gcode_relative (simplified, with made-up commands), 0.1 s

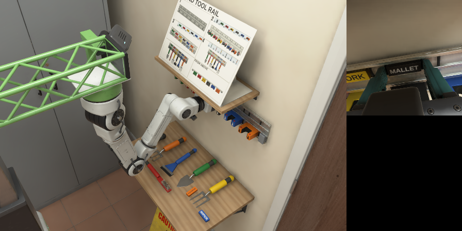R 863 -27 460, 99 1 -14, 1 -100 1, 68. Base. Camera 55 -841 1375, 41 61 -68, 83 -56 0

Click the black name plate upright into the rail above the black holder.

G91 G1 X0.0 Y0.0 Z0.0 A0.0 B0.0 C0.0 S73.9
